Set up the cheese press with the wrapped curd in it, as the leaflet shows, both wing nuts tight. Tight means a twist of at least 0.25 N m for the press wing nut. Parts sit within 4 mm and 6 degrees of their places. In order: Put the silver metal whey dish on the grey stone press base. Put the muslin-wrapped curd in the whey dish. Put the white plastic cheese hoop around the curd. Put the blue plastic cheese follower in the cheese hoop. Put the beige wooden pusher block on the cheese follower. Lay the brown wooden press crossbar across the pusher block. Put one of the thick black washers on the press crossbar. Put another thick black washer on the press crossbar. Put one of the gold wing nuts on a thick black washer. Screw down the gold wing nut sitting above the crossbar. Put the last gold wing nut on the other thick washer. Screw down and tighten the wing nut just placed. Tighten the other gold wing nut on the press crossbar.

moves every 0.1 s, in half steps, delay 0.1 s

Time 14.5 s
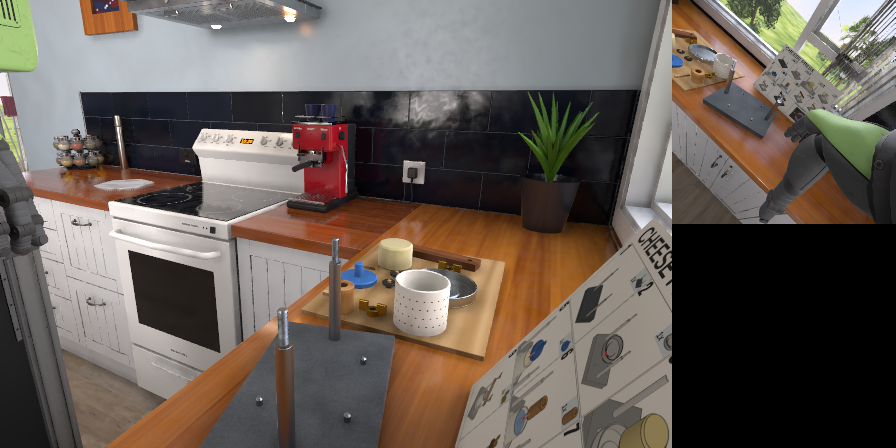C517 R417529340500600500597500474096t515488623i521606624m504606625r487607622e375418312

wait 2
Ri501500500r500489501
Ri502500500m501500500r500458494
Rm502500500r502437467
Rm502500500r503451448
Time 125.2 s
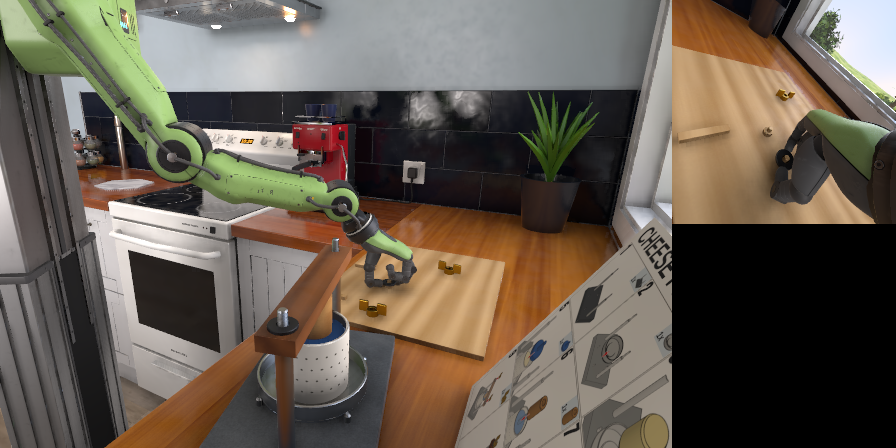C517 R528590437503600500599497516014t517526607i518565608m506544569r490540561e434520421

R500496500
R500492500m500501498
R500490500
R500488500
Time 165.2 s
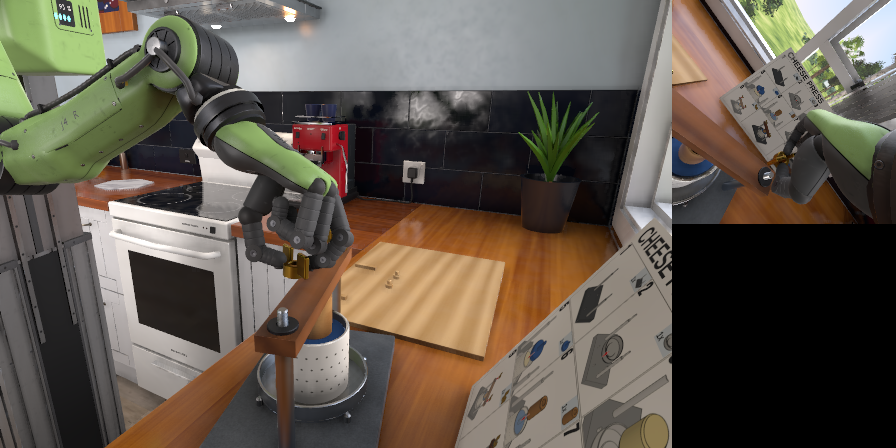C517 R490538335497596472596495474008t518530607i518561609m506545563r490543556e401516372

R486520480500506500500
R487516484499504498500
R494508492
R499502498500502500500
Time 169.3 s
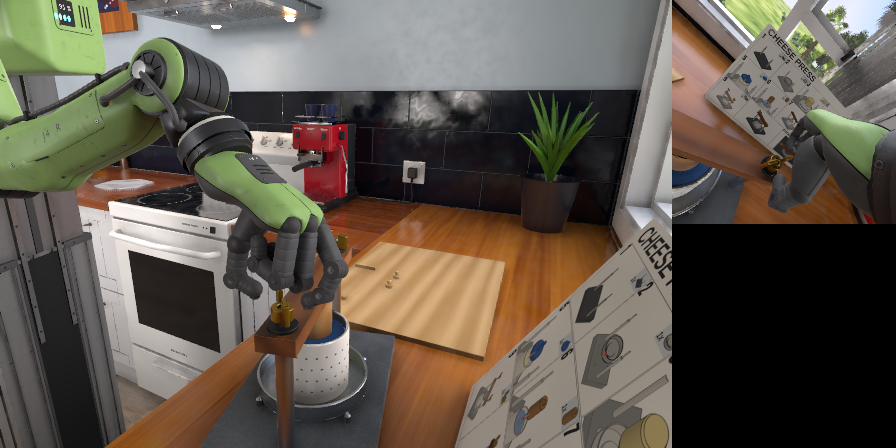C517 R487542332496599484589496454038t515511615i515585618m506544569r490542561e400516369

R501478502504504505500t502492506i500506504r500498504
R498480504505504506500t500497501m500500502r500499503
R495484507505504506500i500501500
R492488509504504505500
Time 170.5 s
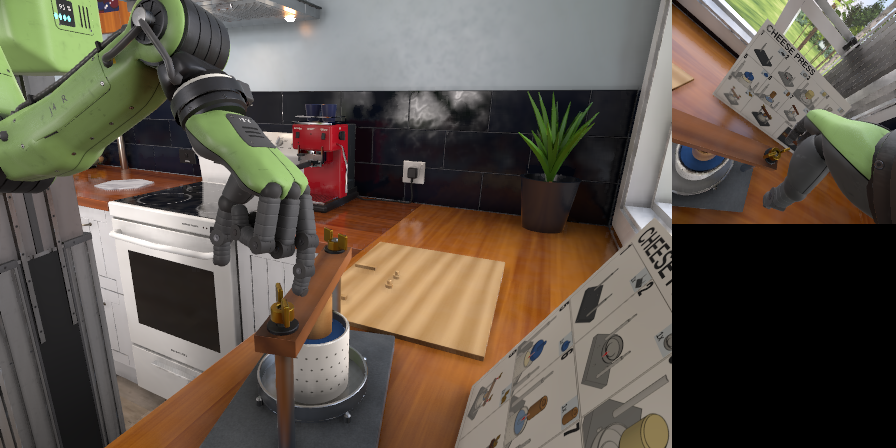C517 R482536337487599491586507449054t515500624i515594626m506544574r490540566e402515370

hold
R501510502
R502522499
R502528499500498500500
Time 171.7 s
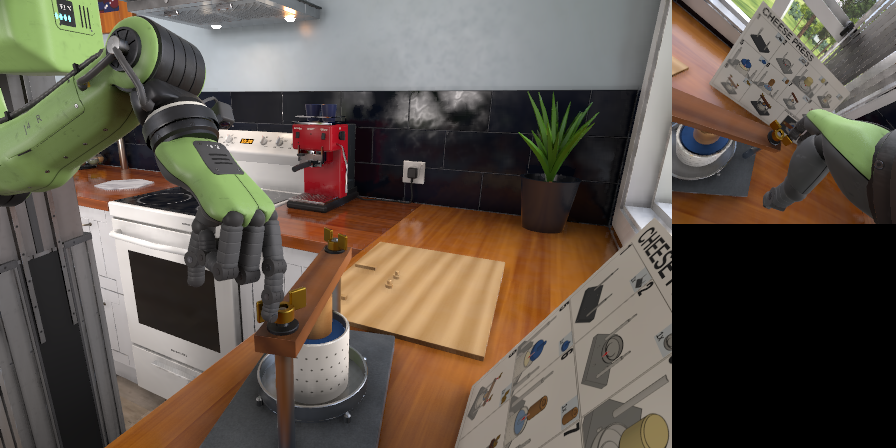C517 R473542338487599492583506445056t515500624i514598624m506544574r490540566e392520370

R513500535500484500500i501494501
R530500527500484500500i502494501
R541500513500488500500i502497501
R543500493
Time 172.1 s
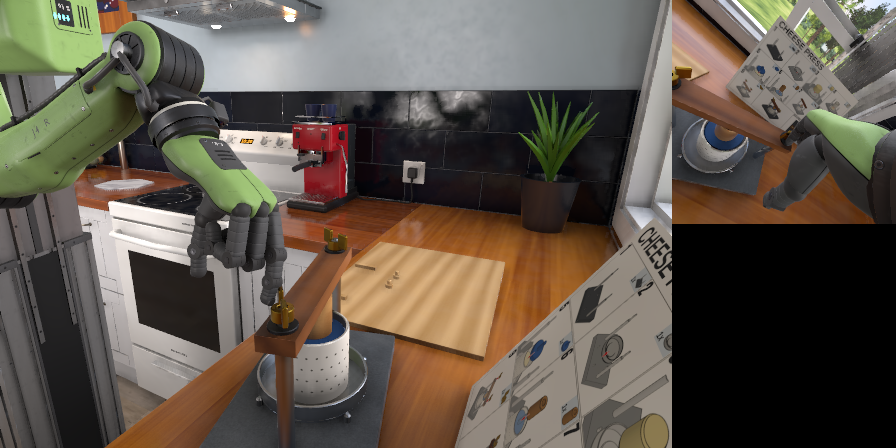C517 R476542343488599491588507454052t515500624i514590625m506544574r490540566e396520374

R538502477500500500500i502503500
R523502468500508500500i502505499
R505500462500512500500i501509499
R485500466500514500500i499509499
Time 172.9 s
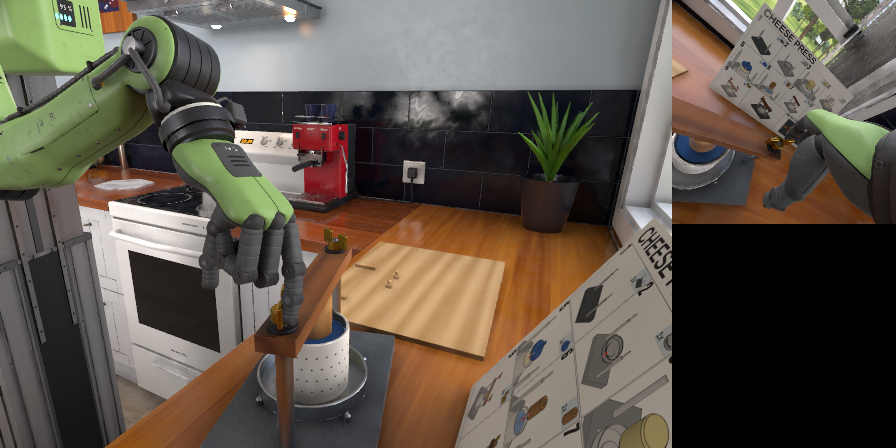C517 R477542335487599493583507445057t515500624i517600624m506544574r490540566e395519369

R478500533500492500500i497495501
R498500538500488500500i499492502
R515500534500484500500i501490502
R530500524500486500500i504491502
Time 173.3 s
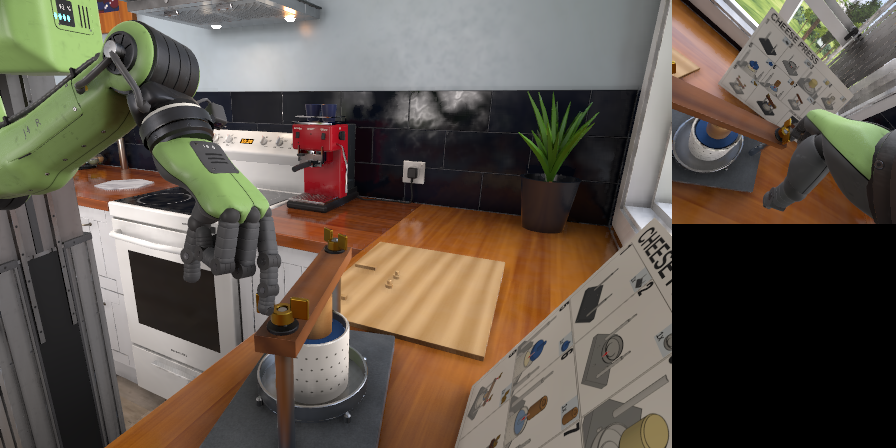C517 R473542341487599491586506450056t515500624i511598624m506544574r490540566e392521372

R543502511501490502500i504495501
R546502493
R538502477500500500500i503503500
R521500465500508500500i502506500
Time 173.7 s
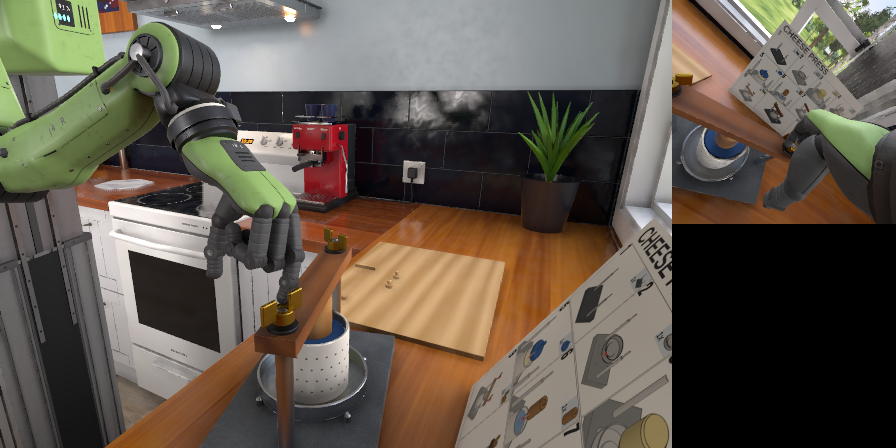C517 R481542342487599491589507454050t515500624i515586626m506544574r490540566e399518373

R502500462500512500500i500508499
R482500468499514498500i499508499
R468500477499514498500i498507499
R459500494500510500500
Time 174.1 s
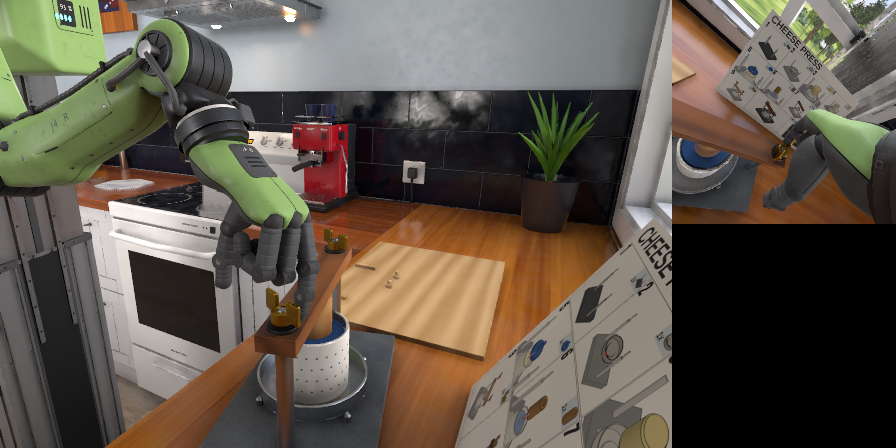C517 R480543336487599492585507447055t515500624i518595625m506544574r490540566e398517369

R456500510i497501500
R466500525500498500500i497497500
R481500534500492500500i498494501
R502500537500488500500i499492501
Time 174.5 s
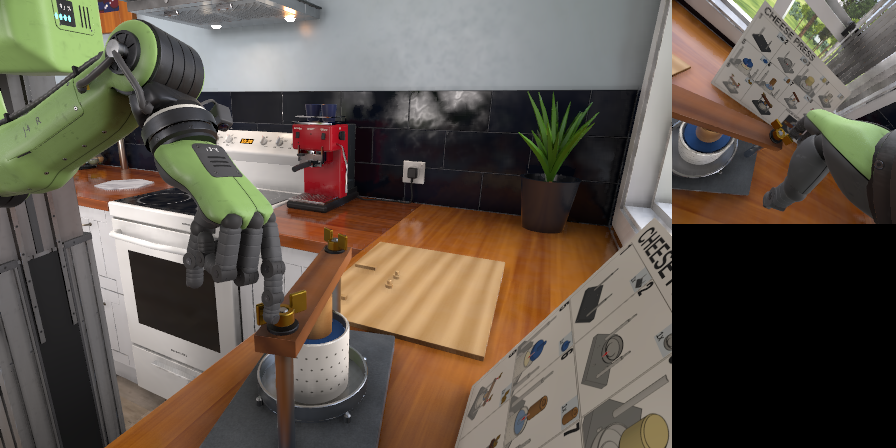C517 R473543338487599492584506446058t515500624i514601624m506544574r490540566e392520371

R518500535501484502500i501491502
R533500522501486502500i503492502
R543502509500490500500i504496501
R544502490
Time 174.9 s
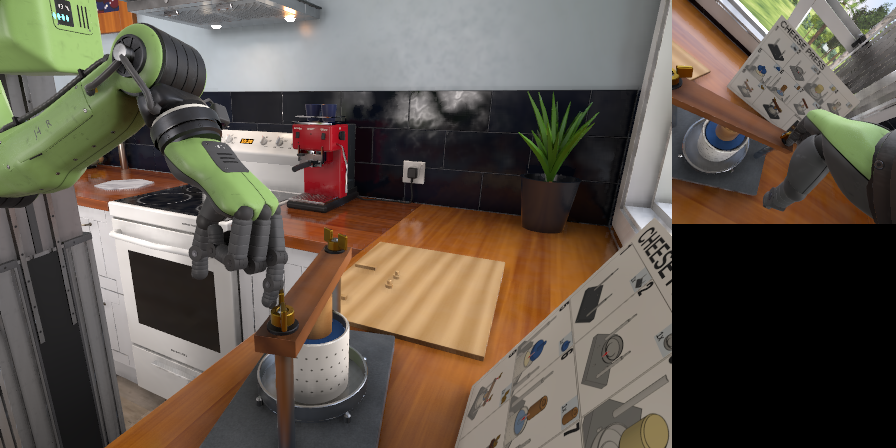C517 R477543343487599491588507454052t515500624i513589626m506544574r490540566e396520374

R537502475500502500500i503504500
R518500465500508500500i502506499
R500500462500512500500i500509499
R481500467500514500500i498509499
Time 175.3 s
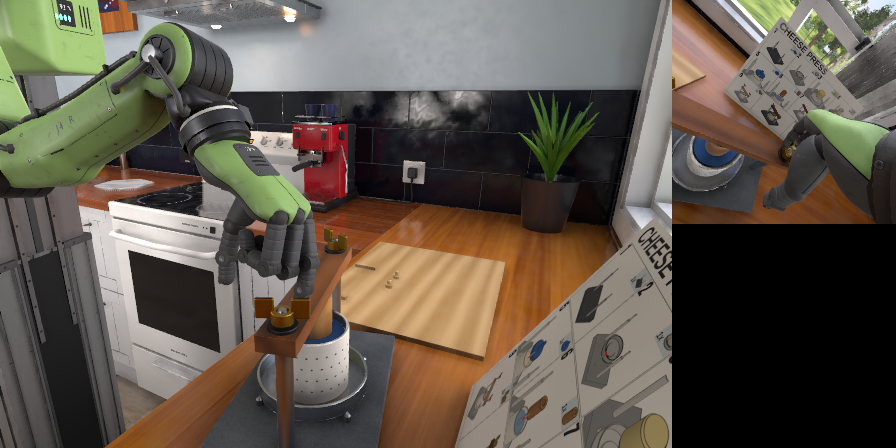C517 R482543338487599491587507451052t515500624i518589626m506544574r490540566e400517371

R467500478500514500500i498507499
R459500497500510500500i498503499
R457500514i497499500
R469500528500496500500
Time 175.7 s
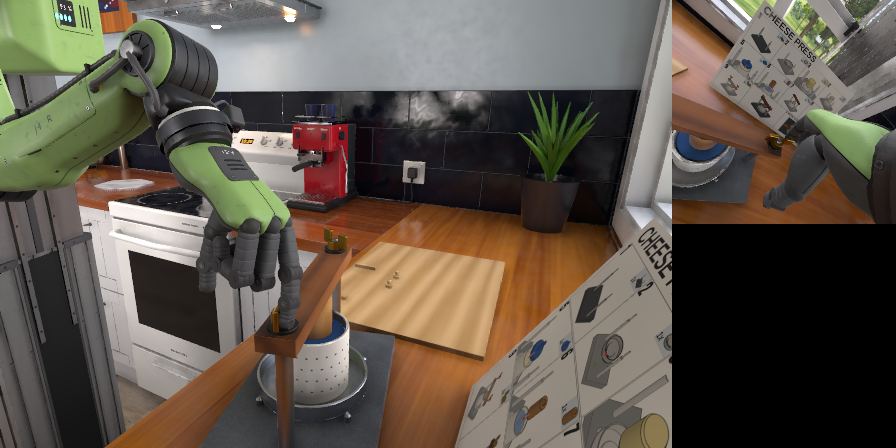C517 R476543336487599492583507445058t515500624i517601624m506544574r490540566e394519369

R483500537500490500500i498493501
R503500536500486500500i499491502
R521500532500486500500i501490502
R536500519500488500500
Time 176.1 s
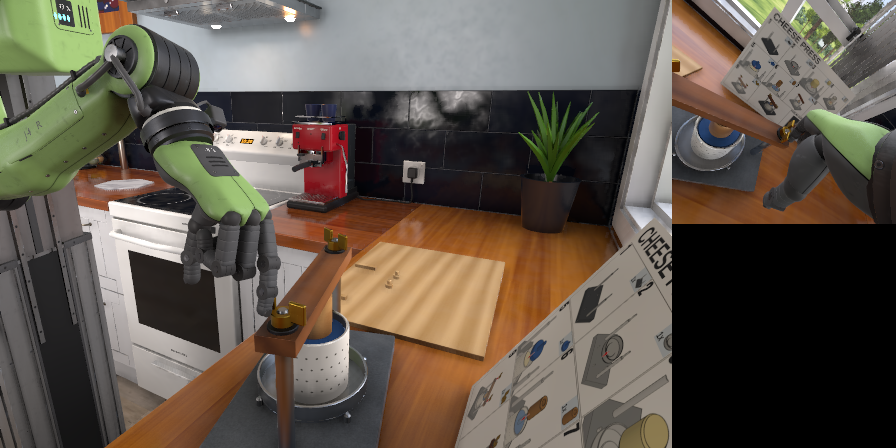C517 R473543341487599491587507451055t515500624i512596625m506544574r490540566e393521373

R545500505500490500500i504497501
R541500487500496500500
R533502473500504500500i503505500
R517502463500510500500i501507499
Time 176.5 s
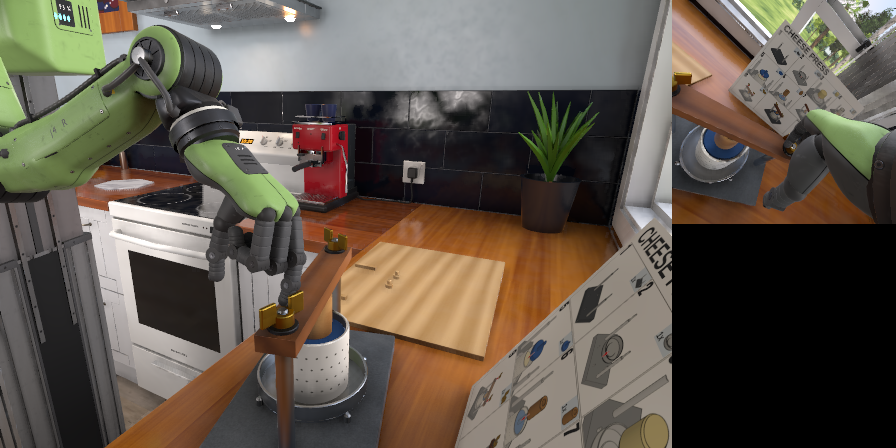C517 R481543341487599491589507454050t515500624i516585627m506544574r490540566e399518373

R500500462500512500500i500510498
R496500473i498509498
R497500487i498506499
Ri497503499
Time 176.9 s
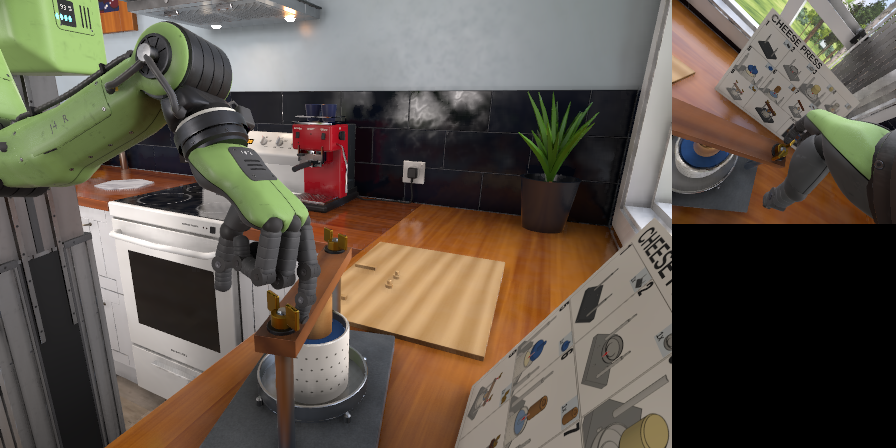C517 R482543336487599492586507449055t515500624i517596625m506544574r490540566e400516370

Ri497501500
hold
R497498497500502500500i498499500
R497484497i498498500
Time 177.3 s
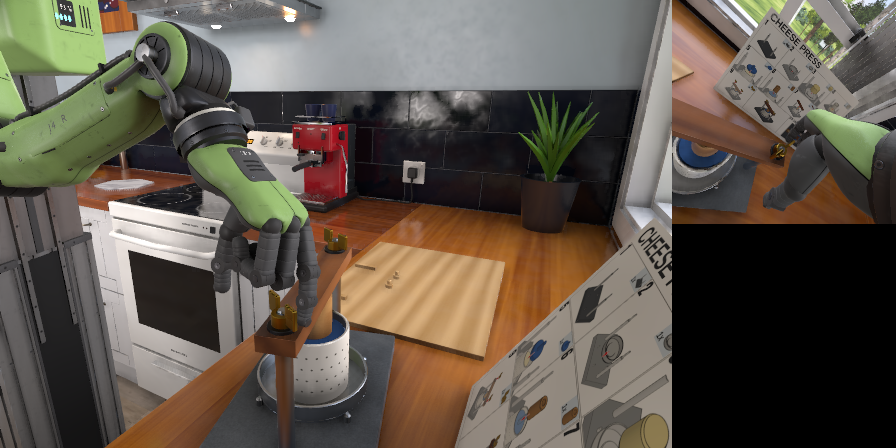C517 R482543336487599492586507449056t515500624i515598625m506544574r490540566e400516370

R497464497500502500500
R503452495497494505500i499497501
R512448490493480513500
R520458484490466526500i501498500
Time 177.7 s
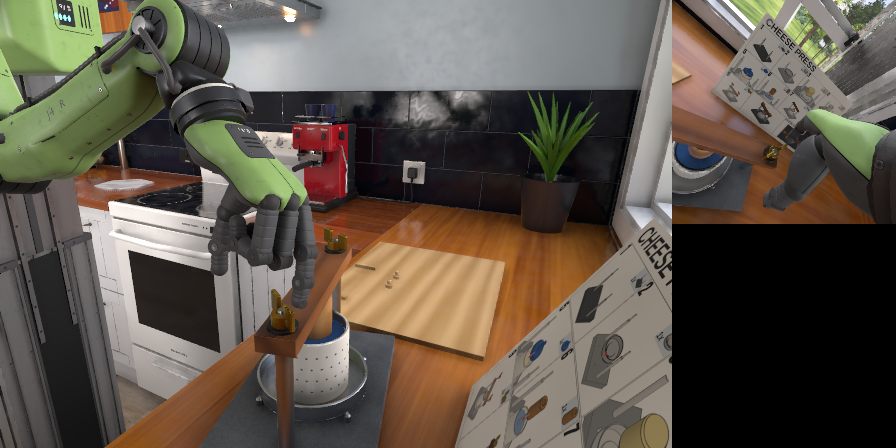C517 R482536335484598489587509452055t515500624i514595625m506544574r490540566e405513368

R525470477489454534500i501499500
R527482473489446537500i501500500
R524488475491444536500
R521492478492442535500
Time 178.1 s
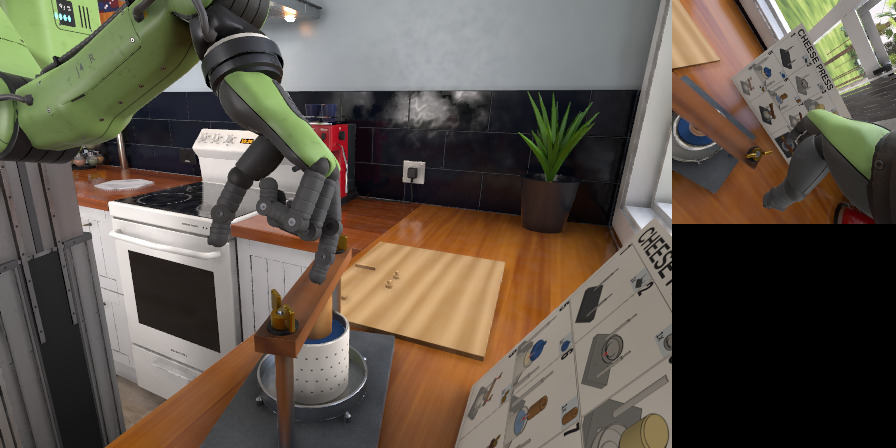C517 R487529329467590473594530483054t515500624i515594625m506544574r490540566e417501366

R519494482495440532500
R516496485497440531500
R513496487498438530500
R508494488501438530500
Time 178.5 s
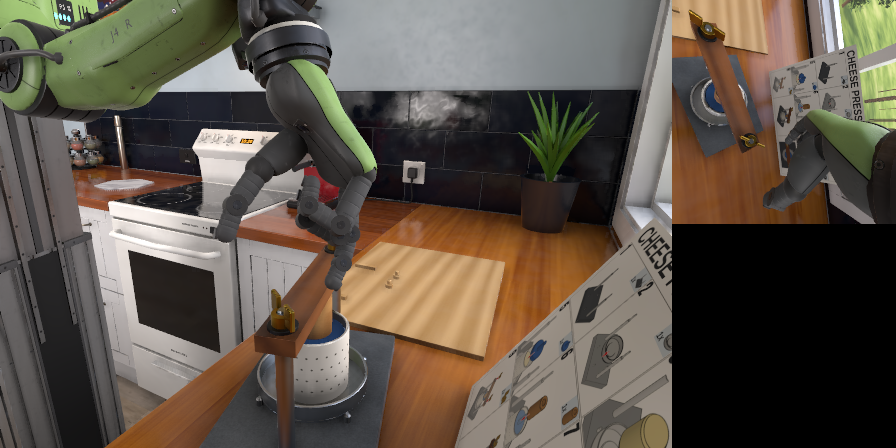C517 R490528324462580454583552522054t515500624i515594625m506544574r490540566e426489366

R502494490504438530500
R499494496506438529500
R496492498509438526500
R493490501510444525500
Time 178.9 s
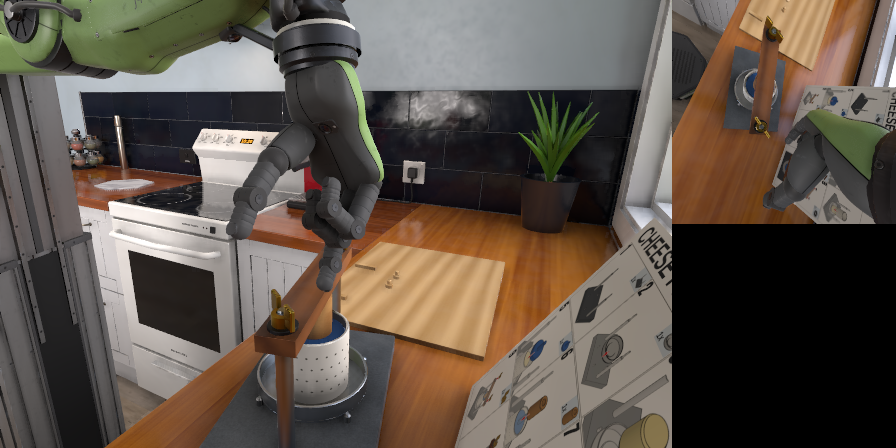C517 R491527322470574440550566556054t515500624i515594625m506544574r490540566e432477365

R491490502512452521500
R493490504511462517500
R494490502509470511500
R496492501505482506500
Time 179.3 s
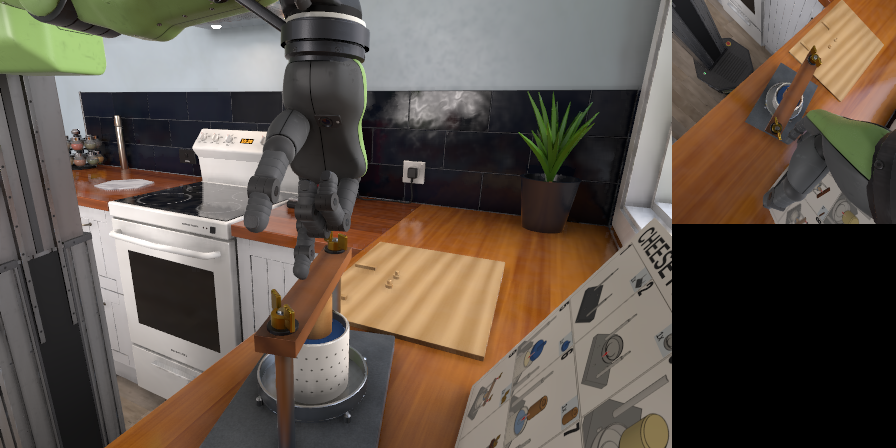C517 R490524322480576438518565573054t515500624i515594625m506544574r490540566e435469364

hold
R497500500
hold
hold
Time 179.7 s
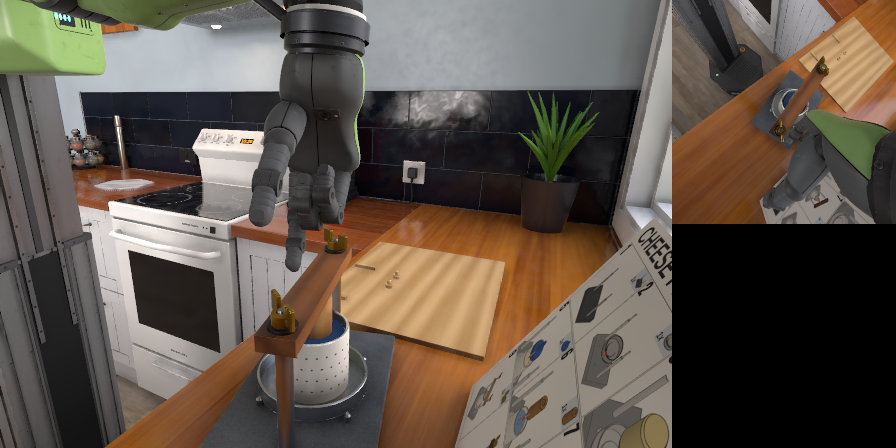C517 R489524322481576438513565575054t515500624i515594625m506544574r490540566e435468364

hold
Rt500499500i500501500m500500502
Rt500496500i502504500m499502516r500498508
Rt500492500i504508500m498517538r499505532
Rt500490499i505509499m498549546r497536552
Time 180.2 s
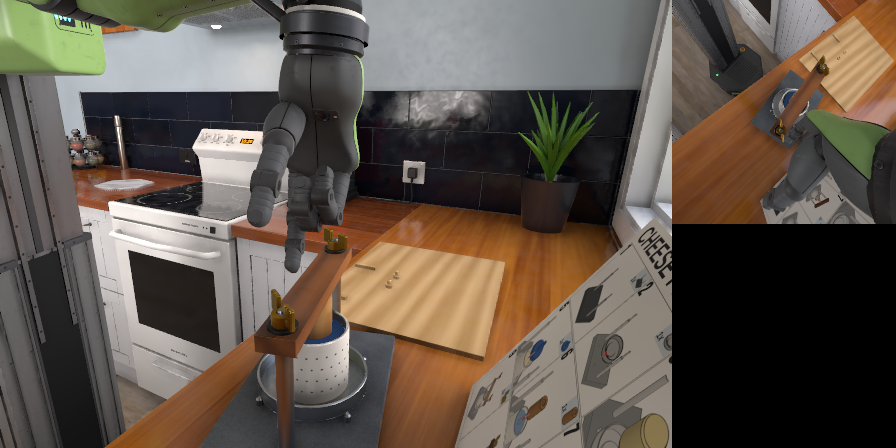C517 R489524322481576438513565575059t515497624i516598625m506544586r490538572e435469364

Ri504506499m499557531r498565543
Ri502503499m500538510r499558519
Rm500519500
Rr500510498
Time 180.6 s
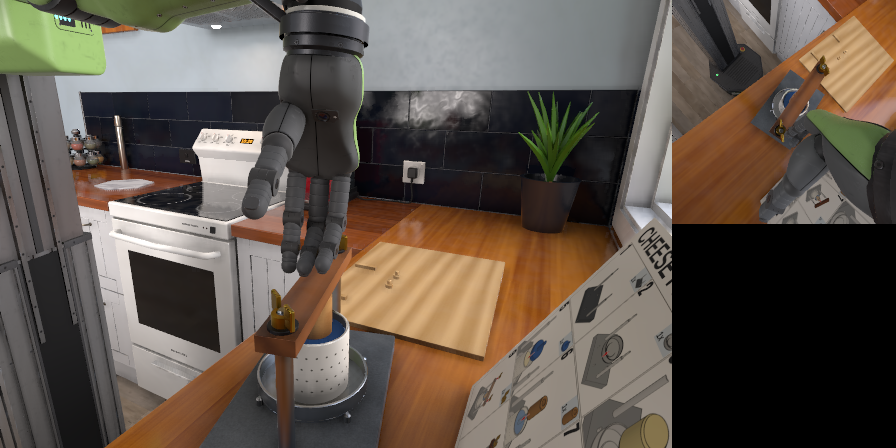C517 R489524322481576438513565575096t515488623i521604625m504600626r488601623e435469364

hold
hold
Rm500495500
Rm500482501
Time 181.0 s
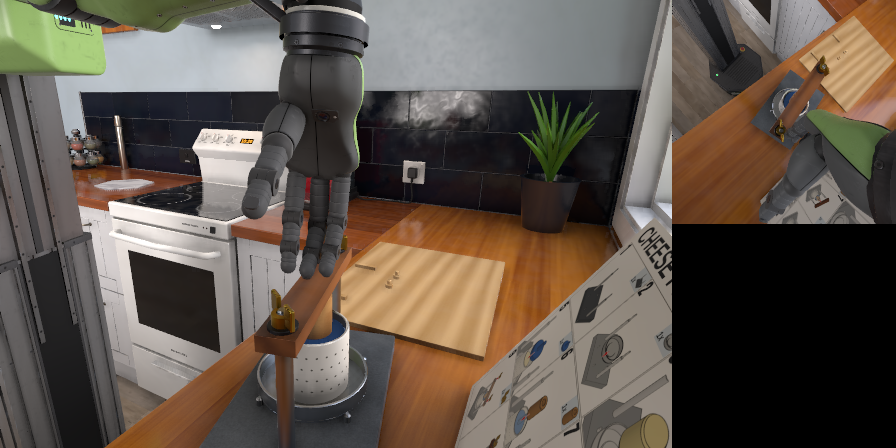C517 R489524322481576438513565575096t515488623i521603625m504605625r488606621e435469364

Rm499482501
Rm499485501
Rm500487500
Rm500487500
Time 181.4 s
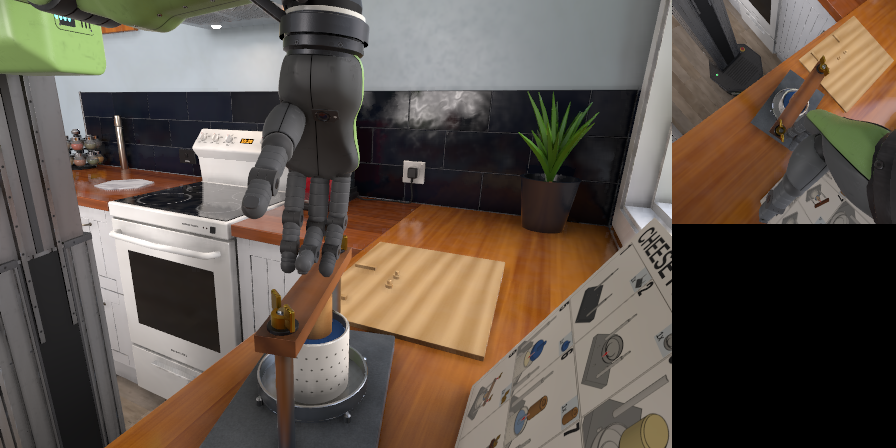C517 R489524322481576438513565575090t515488623i521603625m503583627r488606621e435469364

Rm500487499
Rm500488499
Rm501491499
hold
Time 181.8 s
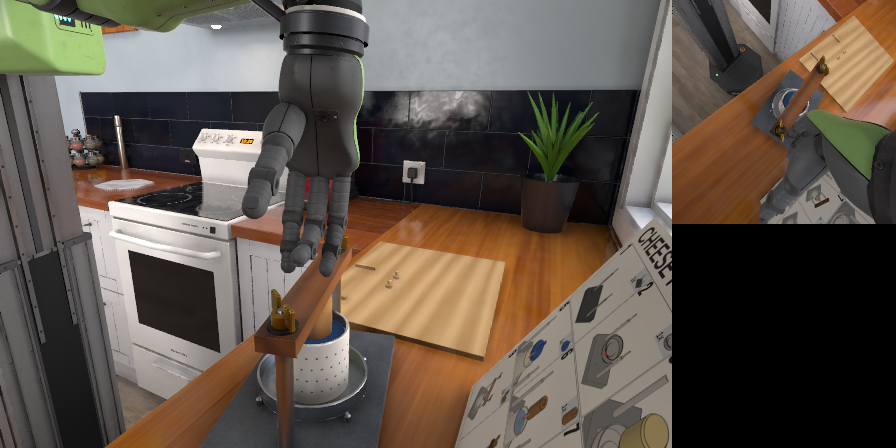C517 R489524322481576438513565575082t515488623i521603625m504567626r488606621e435469364

hold
R498502501m500499500
R495506504497498500500
R493508504
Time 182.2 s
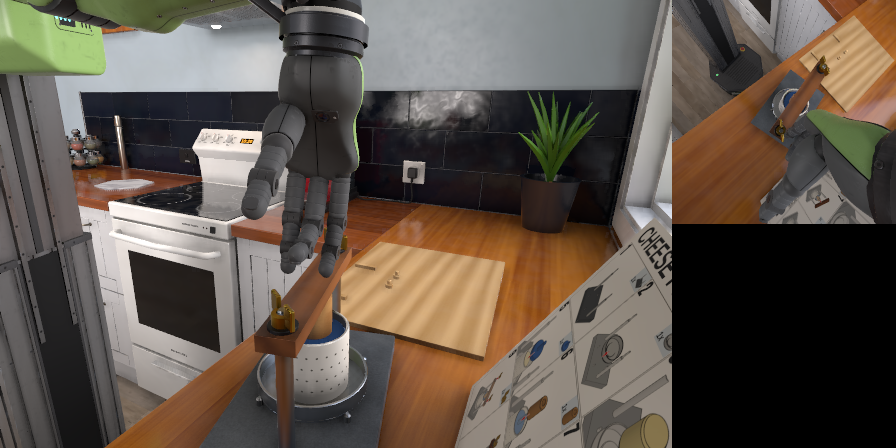C517 R489524322482575437513565575081t515488623i521604625m504565625r488606621e434471364

R490508503497498500500
R487508503497498500500
R485512504498496501500
R484516505498496501500
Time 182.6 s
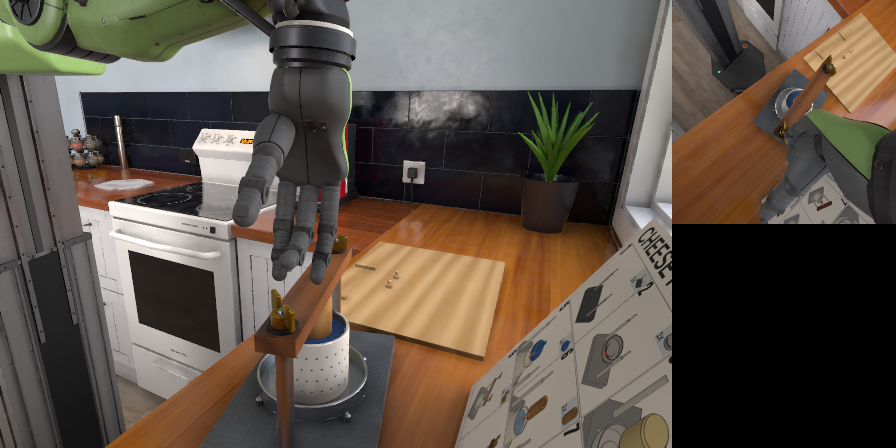C517 R487526323483574435511567574081t515488623i521604625m504565625r488606621e432479365

R481522505498496501500
R485530504498498501500
R491530502497504500500
R491520508497528497500
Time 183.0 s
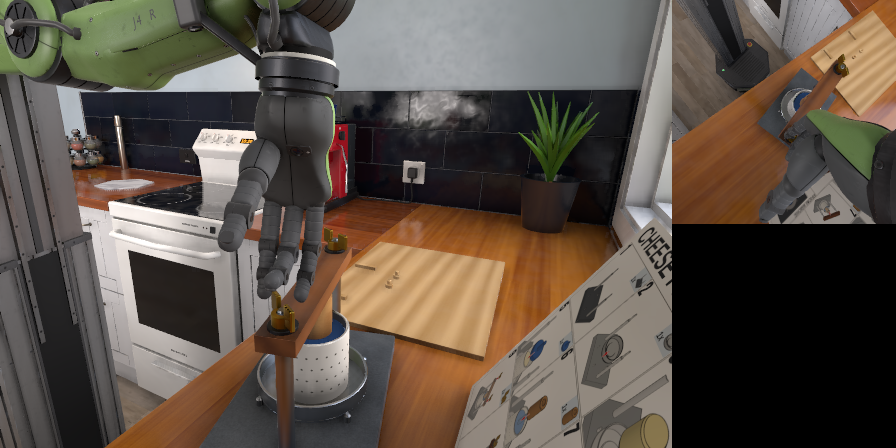C517 R484532324483573434510568572081t515488623i521604625m504565625r488606621e428486366

R486506511496552495500
R486500514495564494500
R485500517495568494500
R488500517495570494500
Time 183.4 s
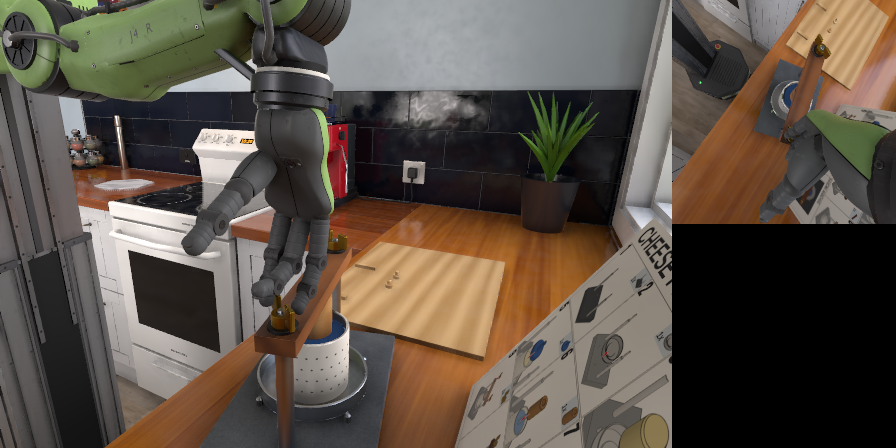C517 R479533327458572444543570558081t515488623i521603625m504565625r487607621e427488366

R492502519495570494500
R495502522495568494500
R498502523495568494500
R501504523495570494500
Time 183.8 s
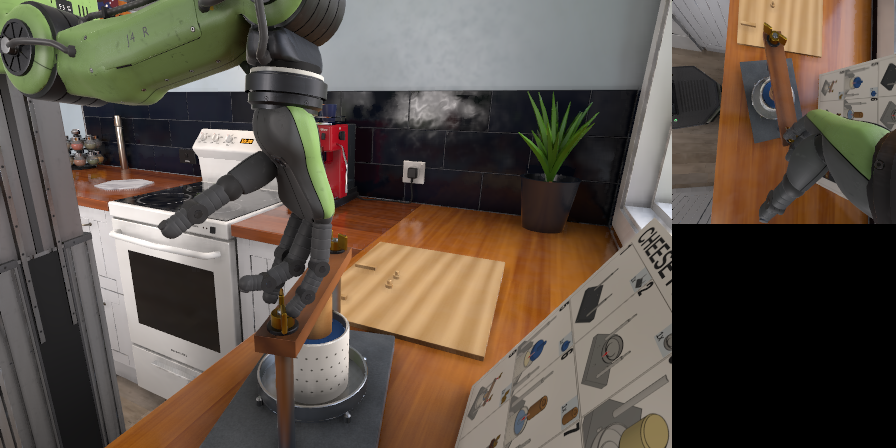C517 R477533332438572469568569525080t515488623i521601626m504565625r487608621e427489366

R502504522495570494500
R505504522494568492500i500506498
R506506521494568492500
R511506520494570492500
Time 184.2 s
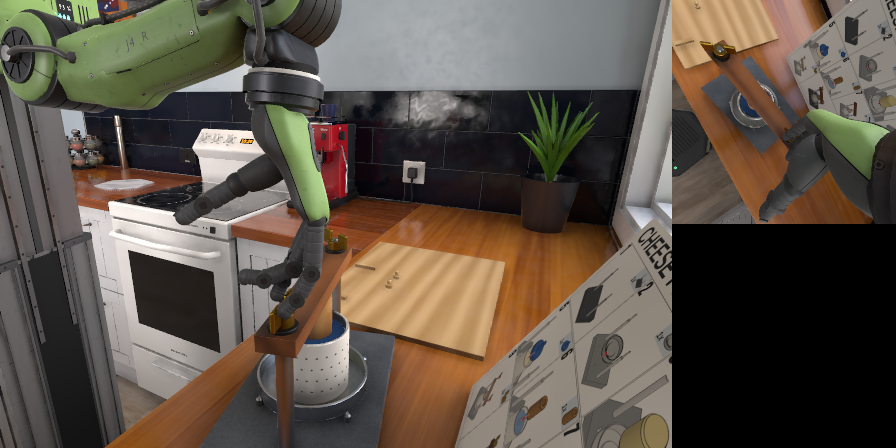C517 R478534338434575499574565485079t515488623i521599626m504565625r487610620e426491367

R514506517494570492500r500497501
R515506516494570492500i501508497
R516506513495568494500
R519504510496566493500
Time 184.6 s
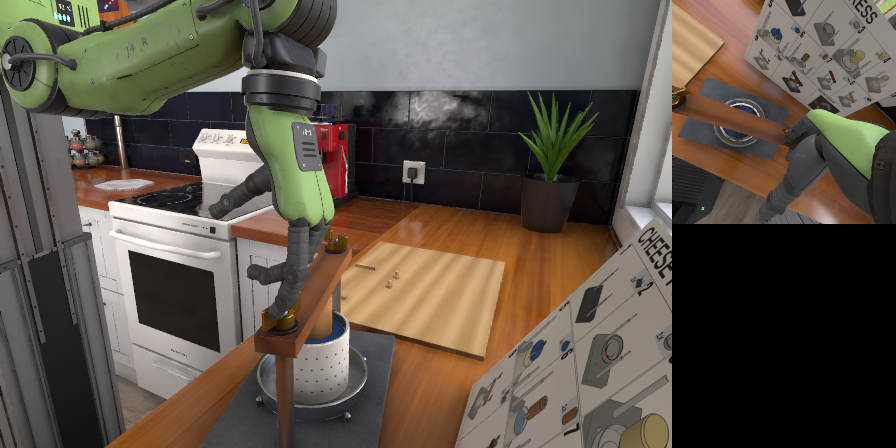C517 R481535343446579528560559446077t515488623i521596627m504565625r487613619e425493368

R519504508496564493500r499493503
R518502506496556493500i502512496
R514502504498544494500r498492503
R510502502497526497500i502514496
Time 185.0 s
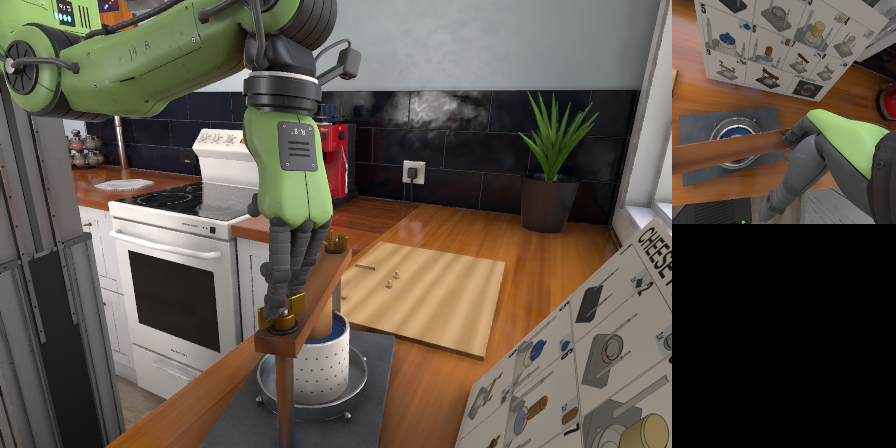C517 R485535345464583543537555425076t515488623i521593628m504565625r488616618e425494369

hold
hold
hold
R497500500503482503500r497490504
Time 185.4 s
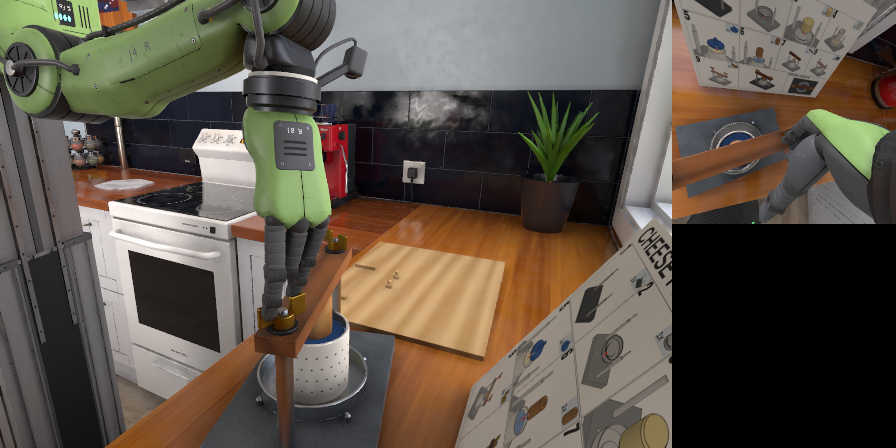C517 R485535345467583544534554423075t515488623i521592628m504565625r488616618e425494369

R490500498504462505500
R488500494504450507500i503513496
R485500491505442509500r498491503
R486500489505436509500r499492502
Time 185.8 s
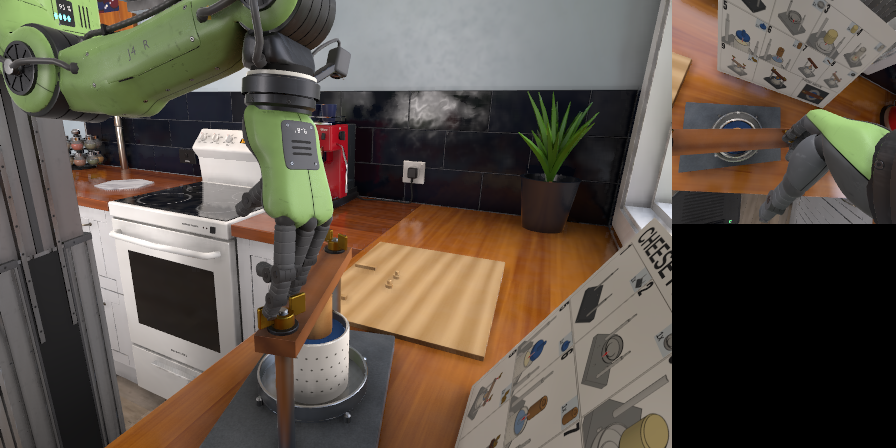C517 R482535344449580531556558441079t515488623i522598627m504565625r485611620e425493368

R486496486505434509500
R487488484505434509500i500506498
R489480486506436508500i498504499r503501500
R502462496505446503500
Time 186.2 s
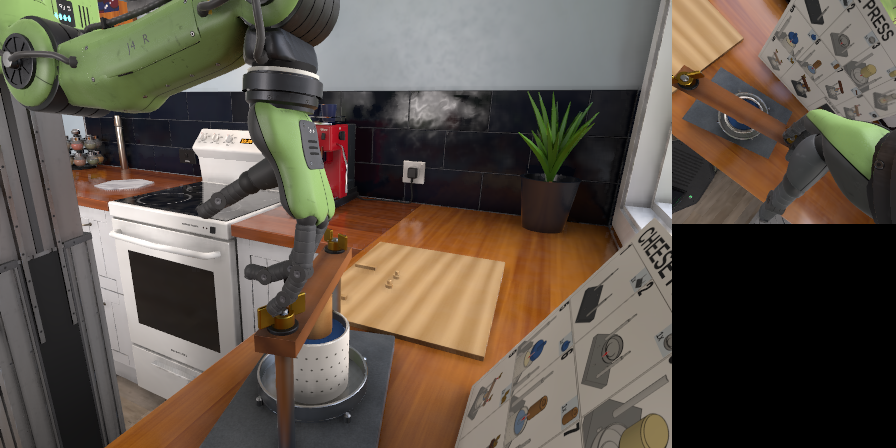C517 R478533339435576505573564477081t515488623i522603625m504565625r486606622e426491367

R519448508503456497500i499502499r502501500
R539462522504450492500
R553492534502440490500
R563508542500436487500
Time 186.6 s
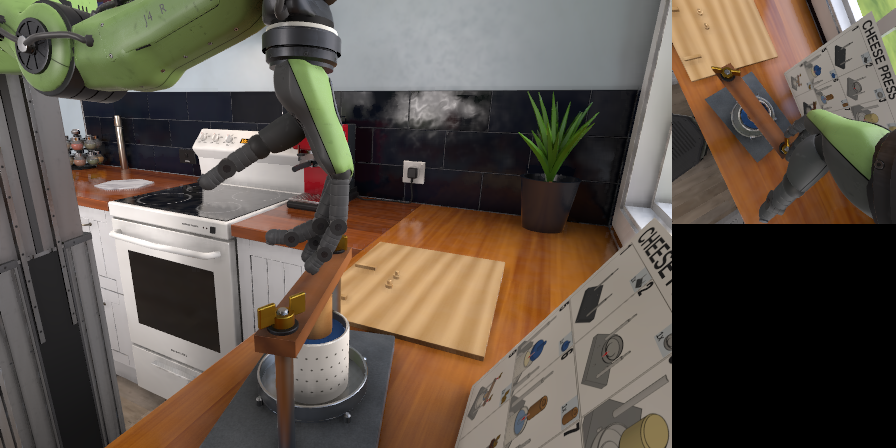C517 R486526342441579482579561509082t515488623i521605624m504565625r488607622e430487371

R566512547497436484500
R562510545496434485500
R555508543496434488500
R545504543495434494500
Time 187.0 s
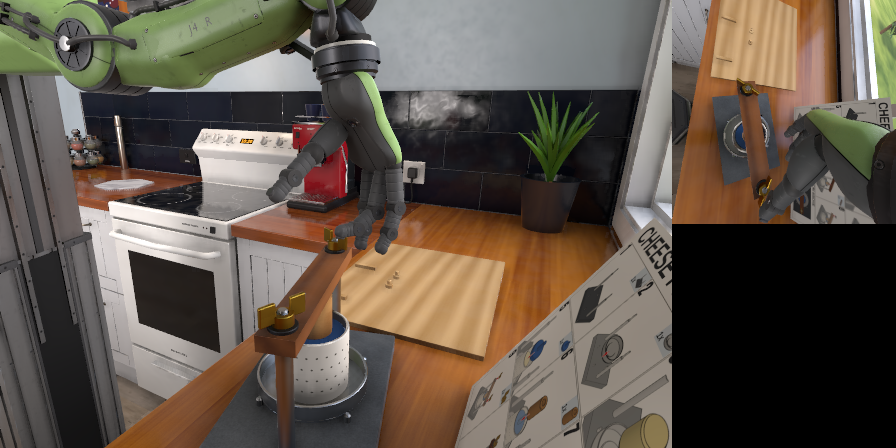C517 R500528351465583456571554546082t515488623i521605624m504565625r488607622e434486378

R534502545496434498500
R524498542494434502500
R516494541495434507500
R507490546499434511500
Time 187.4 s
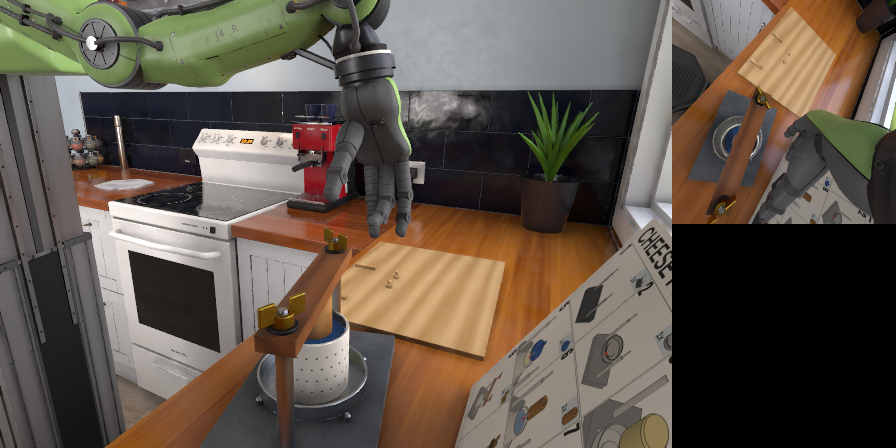C517 R507528359490581442540557572082t515488623i521605624m504565625r488607622e437484385

R499488547500438513500
R492488548503446516500
R488490546504454515500
R489492537504464512500
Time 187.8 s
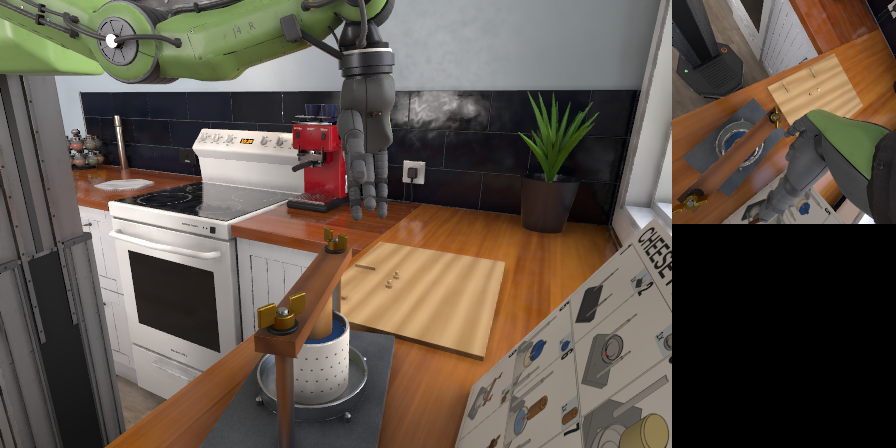C517 R507525370506582443501557582082t515488623i521605624m504565625r488607622e438483390

R490496526503474510500
R494498515502486506500
R497500505
hold
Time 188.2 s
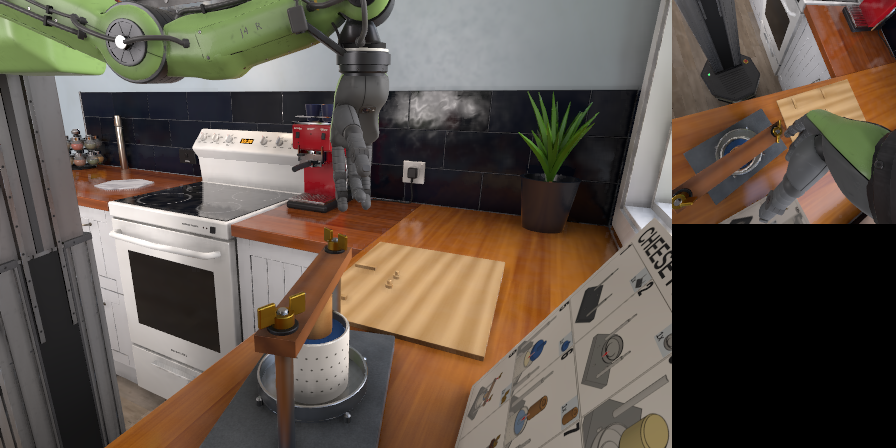C517 R505525373510583445487556582082t515488623i521605624m504565625r488607622e439483392

hold
R490508498501508502500
R480516498501514502500
R476518499501516502500
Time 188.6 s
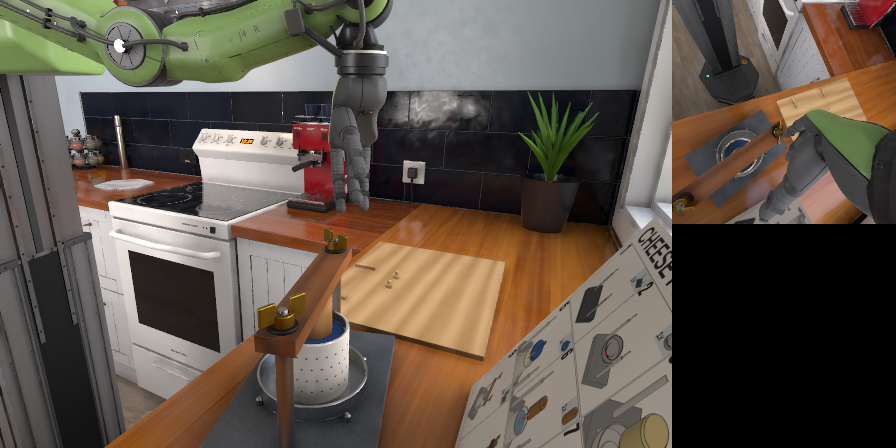C517 R503527373506583445491556583082t515488623i521605624m504565625r488607622e437485392

R476516496500518500500
R476520496500518500500
R477524498501514502500
R484528500500508500500
